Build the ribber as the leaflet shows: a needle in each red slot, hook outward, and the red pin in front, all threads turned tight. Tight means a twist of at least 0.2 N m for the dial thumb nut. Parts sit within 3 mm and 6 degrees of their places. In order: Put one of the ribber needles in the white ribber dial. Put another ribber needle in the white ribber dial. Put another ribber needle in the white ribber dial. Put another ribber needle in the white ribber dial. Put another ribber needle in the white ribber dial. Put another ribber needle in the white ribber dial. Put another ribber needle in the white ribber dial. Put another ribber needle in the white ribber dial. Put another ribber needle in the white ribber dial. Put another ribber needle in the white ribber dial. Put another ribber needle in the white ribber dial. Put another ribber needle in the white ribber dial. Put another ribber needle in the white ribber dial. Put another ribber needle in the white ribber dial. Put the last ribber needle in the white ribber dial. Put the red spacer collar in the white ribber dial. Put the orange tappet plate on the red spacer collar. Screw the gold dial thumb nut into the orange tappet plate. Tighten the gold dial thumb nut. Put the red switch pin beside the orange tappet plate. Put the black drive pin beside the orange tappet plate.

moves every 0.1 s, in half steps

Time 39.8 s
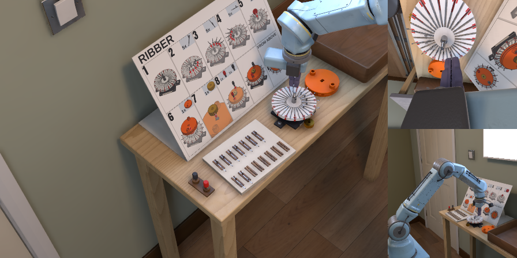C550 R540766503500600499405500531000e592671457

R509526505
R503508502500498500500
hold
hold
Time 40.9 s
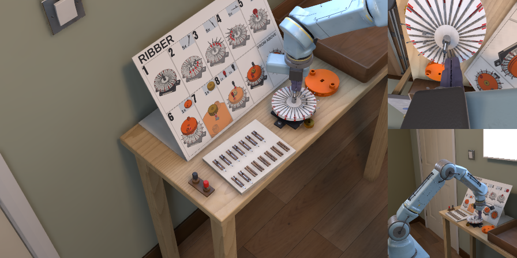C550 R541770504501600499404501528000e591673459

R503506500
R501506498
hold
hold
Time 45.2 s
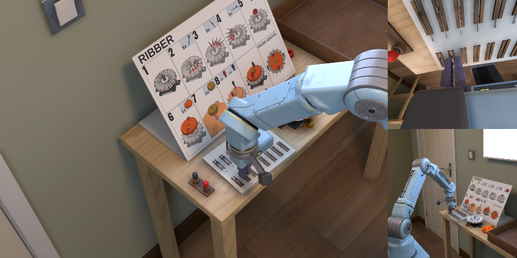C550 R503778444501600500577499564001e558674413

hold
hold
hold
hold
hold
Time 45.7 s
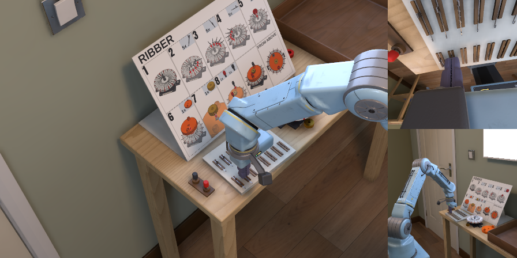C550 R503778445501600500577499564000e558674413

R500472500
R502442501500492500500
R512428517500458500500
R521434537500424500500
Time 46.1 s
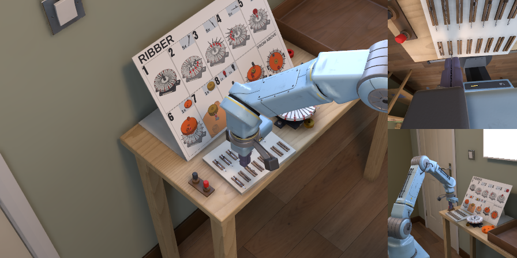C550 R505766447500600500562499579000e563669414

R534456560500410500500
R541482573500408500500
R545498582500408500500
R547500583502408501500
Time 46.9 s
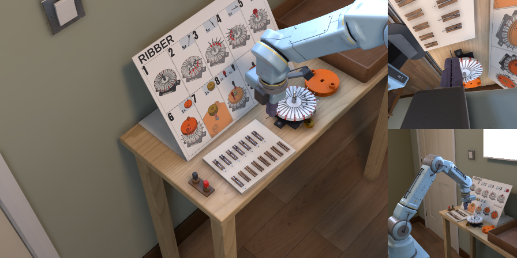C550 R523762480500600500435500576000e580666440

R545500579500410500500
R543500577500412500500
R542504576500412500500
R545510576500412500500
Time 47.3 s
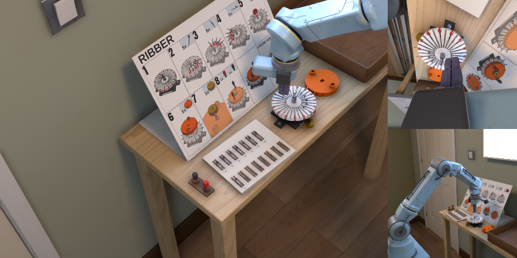C550 R533763497500600499402500519000e588669452

R538520568501420498500
R523530541501450498500
R509534517500478500500
R502522504500492500500
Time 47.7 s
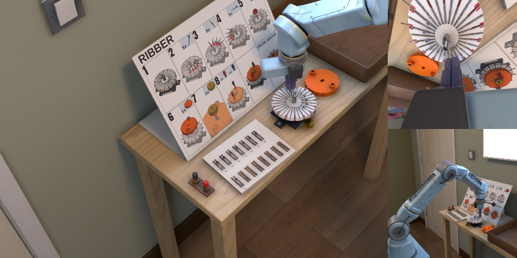C550 R537769504500600499401500487000e592675461

hold
hold
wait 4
R500506500
R500510500
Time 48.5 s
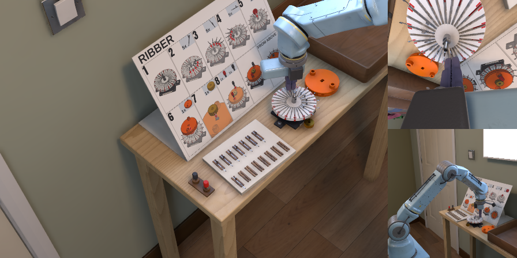C550 R537770504500600499401500487000e592675461

R502510501498498499500
R503506500
R503504500500500500500
hold
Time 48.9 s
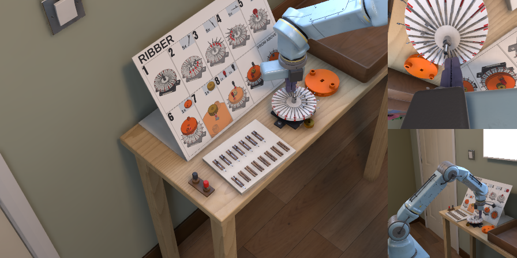C550 R537771504500600499401500486000e592676462

hold
R502502501500500500510
R502502501500500500506
hold
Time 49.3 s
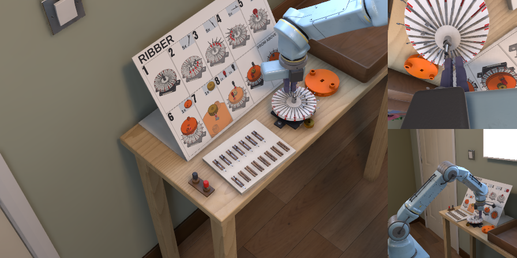C550 R538771504500600499401500486012e592676462

hold
R500498500
R500492503
R499482502500504500500
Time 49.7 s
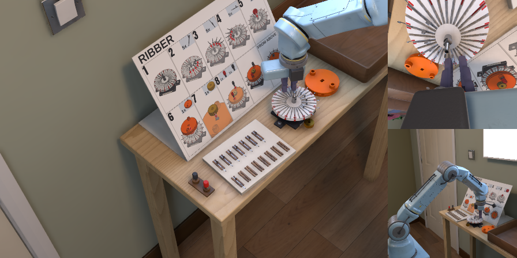C550 R538770505500600499401500486012e592676462

R491468485500522500500
R480458467500546500500
R466468443500566500500
R456488427500580500500
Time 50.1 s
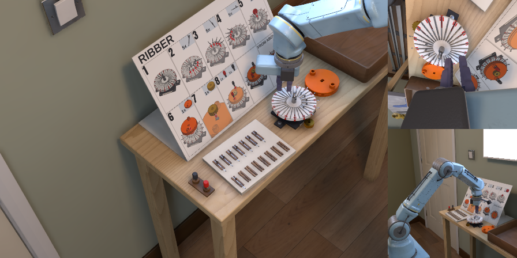C550 R532763496500600499403500524012e590671455

R449498416500586500500
R449498416500586500500
R449500416500586500500
R447500415500588500500
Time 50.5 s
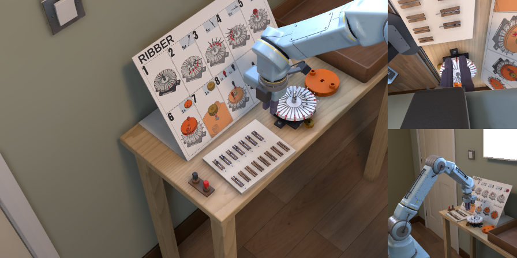C550 R521763478500600500437500578012e581668443

R449500414500590500500e456492430
R449500414500592500500e455496428
R447500415500590500500e458500431
R447500415500590500500
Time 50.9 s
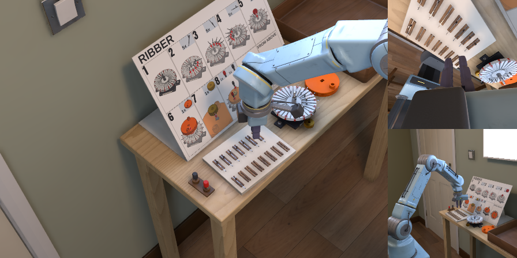C550 R510763460500600500501500600012e571667428

R449502414500590500500
R450510418500590500500
R456532427498592499500
R465550442498586499500
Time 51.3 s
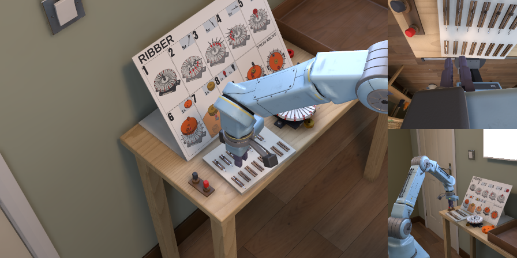C550 R500768443501600500564499577012e562670414

R481554470500556500500
R496544492500526500500
R502524501
R502506501499502502500
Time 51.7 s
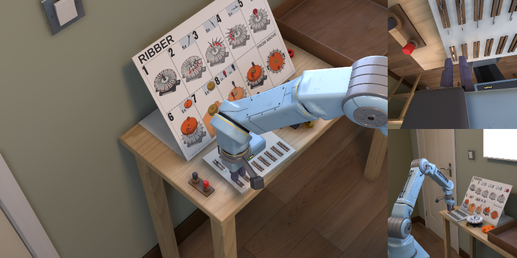C550 R499775440501600501577499564012e556674410

hold
R500500500500500500500
hold
R500500500
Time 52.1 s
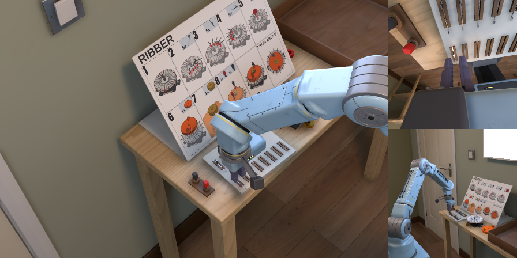C550 R499775440501600500577499564012e556674411

hold
hold
R500508503
R502514504
R503514502
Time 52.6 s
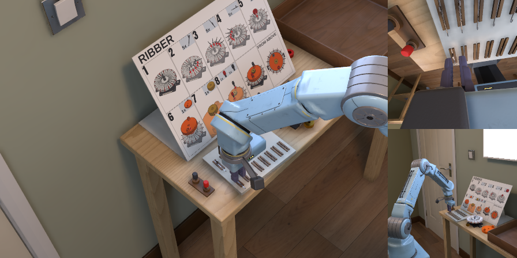C550 R499777441501600500577499564012e556675411

R502508501
R502506501
hold
hold
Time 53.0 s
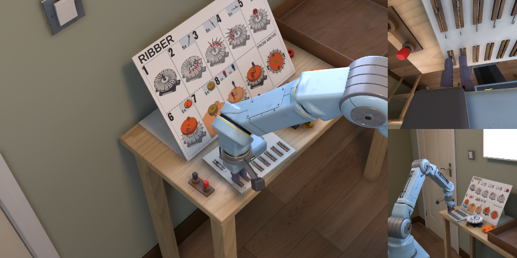C550 R499778441501600500577499564012e556675411

R500500500500500500488
hold
hold
R500500500
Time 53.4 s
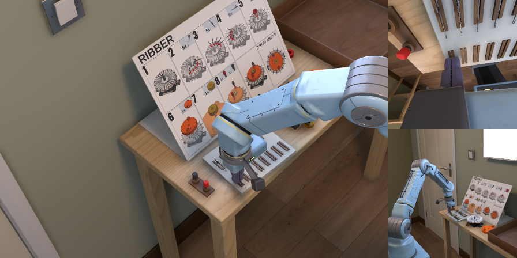C550 R499778441501600500577499564001e556675411

hold
hold
hold
hold
R500470500
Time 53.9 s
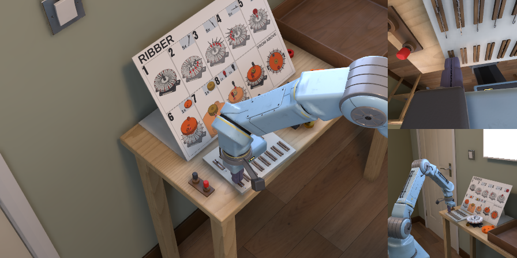C550 R499778441501600500577499564000e556675411

R500442503500492500500
R510432516500458500500
R520442536501422498500
R531462555500406500500
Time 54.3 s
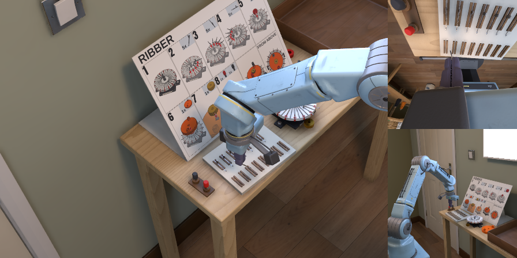C550 R502764446500600501546499589000e563669415

R536484567500404500500
R539498574502406501500
R541498573502406501500
R541500571500406500500
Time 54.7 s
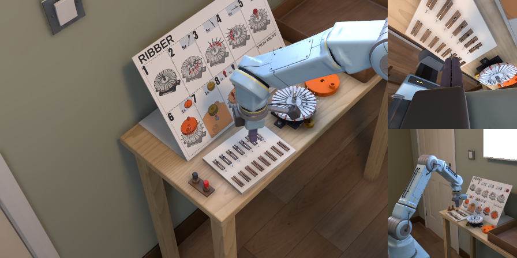C550 R511763462500600500477499597000e571667428

R540500572500406500500e531502555
R538500571500408500500
R538500571502406501500
R538502571500408500500
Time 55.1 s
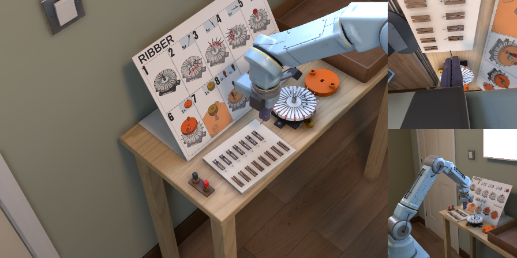C550 R519763477499600500420499560000e578668440

R541500571500406500500
R540500572500406500500
R539500569500408500500
R538504568501410498500
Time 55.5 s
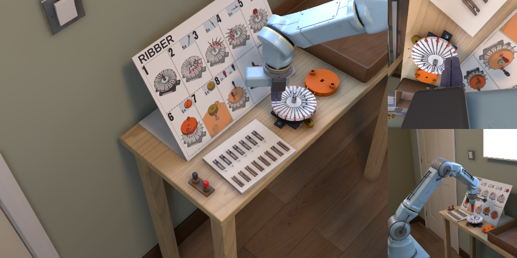C550 R527763492499600499400499495000e586671453

R538508568501410498500e540526559
R534518560498420499500e545536569
R523528541498448499500e535536558
R510528520500476500500
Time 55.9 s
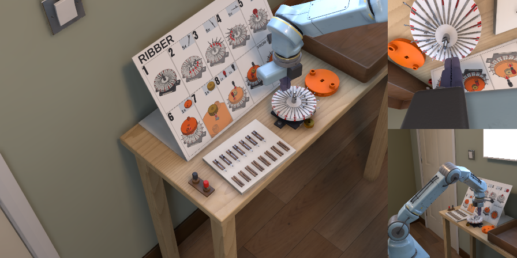C550 R534768503501600498414500449000e595677465

R501518506
R502506501
R500500500500500500500
hold
R500500500
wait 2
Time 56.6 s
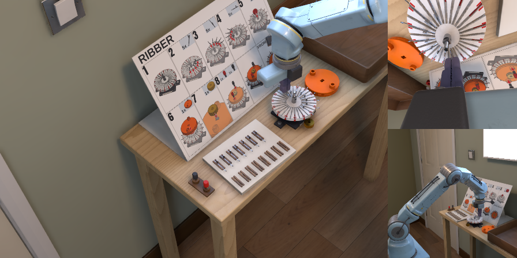C550 R534769503501600498415500447000e595679467

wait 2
R500502500
R500506500
R500508500
R500506500
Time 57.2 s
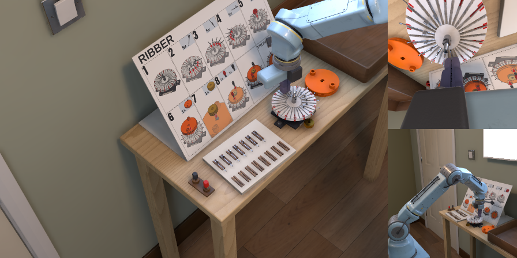C550 R534770503501600498415500447000e595679467

R500506500
R502506501
R502504501
hold
R502502501501500498500
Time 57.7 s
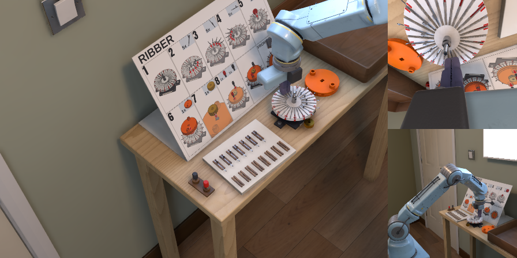C550 R534771503500600498415499447000e595679467

hold
R502502501500500500510
R502502501500500500506
hold
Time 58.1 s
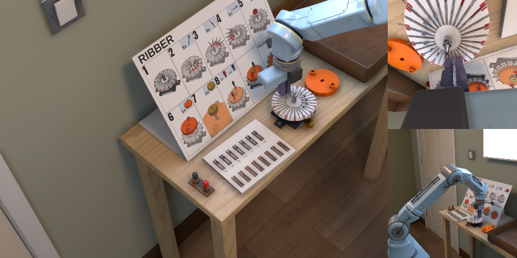C550 R534771503501600499415500447012e595679468

hold
R500498500
R499490502
R499482502500504500500
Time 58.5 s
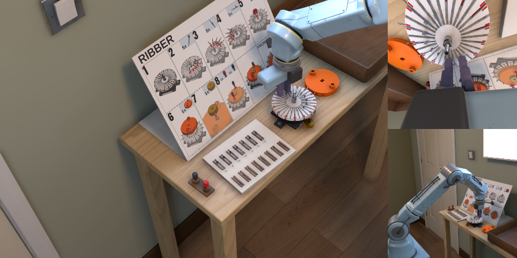C550 R534771503501600499415500447012e595679467

R494474495502528501500
R488470486502554501500
R480476471500578500500
R474486465499594502500
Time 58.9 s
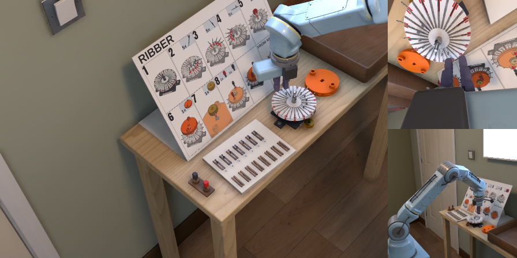C550 R532766501500600499404500473012e593675462

R473494461499600502500
R474496462500600500500
R473500461500600500500
R471500459502600501500
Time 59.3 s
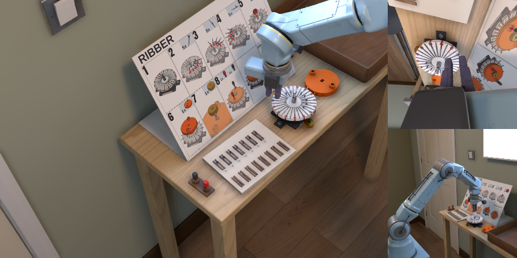C550 R526764492500600499415500553012e586672454

R473500461502602501500
R473500461500602500500
R473500461500602500500
R471500459500602500500
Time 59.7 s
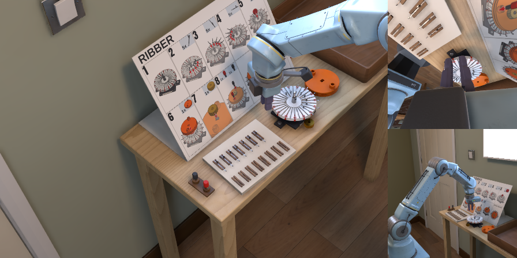C550 R520764484500600501475499597012e578670445

R473504461500602500500
R473512463500600500500
R478524470500602500500
R486536479498598499500
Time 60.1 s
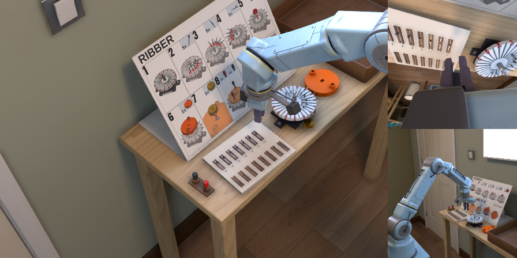C550 R514767476500600501549499587012e570671436

R493542489498572499500
R497540498500540500500
R500526500500516500500
hold
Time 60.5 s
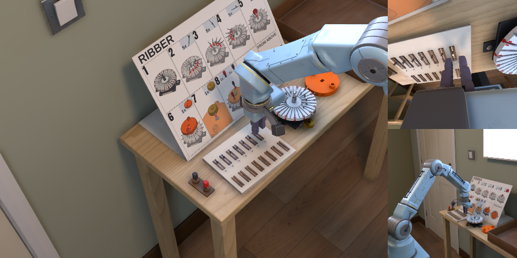C550 R513775475501600501577499564012e565675434

hold
hold
hold
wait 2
R500510500499500502500
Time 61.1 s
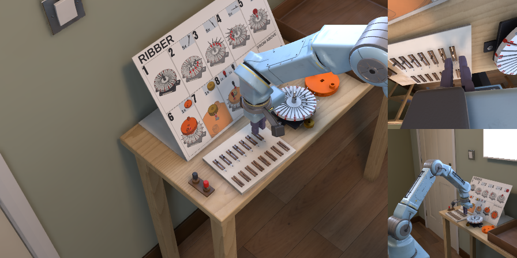C550 R513775475501600500577499564012e565675434

R500518500
R502518501499500502500
R504510501
hold
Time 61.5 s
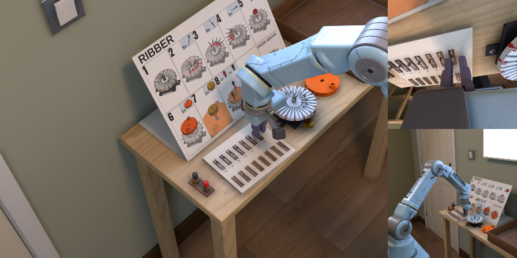C550 R514778475500600500577500564012e565676436

hold
R499500502500500500488
hold
hold
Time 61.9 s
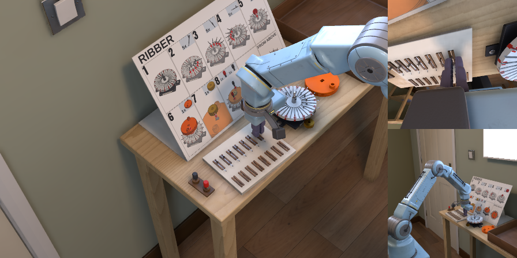C550 R514778475500600499577500564001e565676436

hold
hold
hold
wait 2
R500474500
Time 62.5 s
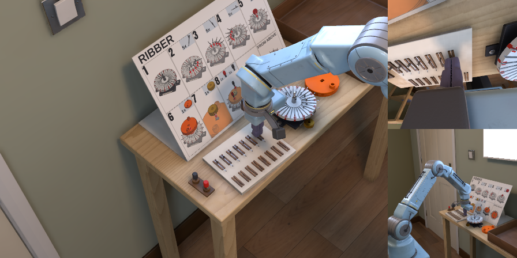C550 R514778475500600500577500564000e565676436

R500448500500508500500
R503440502500544500500
R505452507500580500500
R510464516500598500500
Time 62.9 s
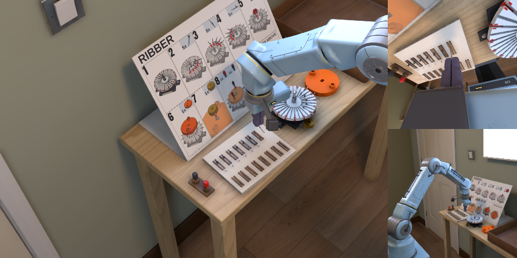C550 R514767476500600500593500538000e567671431

R517474526500604500500
R522486533500606500500
R526494535500606500500
R524498537500604500500
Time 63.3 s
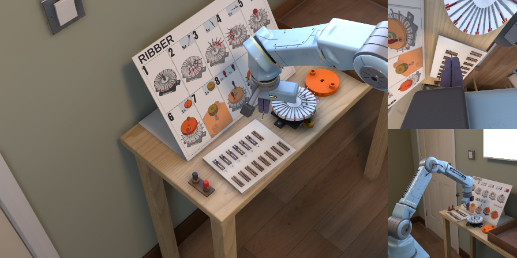C550 R519763482501600501592500461000e565672428

R523500539500604500500
R524500537499606502500e475522493
R526502538499604502500e474524495
R524502537498604499500e476524499
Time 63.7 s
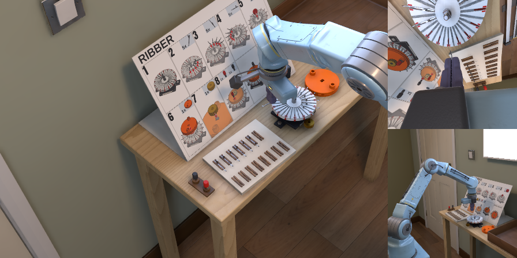C550 R524763490501600500536500407000e560676426

R524502537498604499500
R524508534500604500500
R522514533500600500500
R517524526500574500500
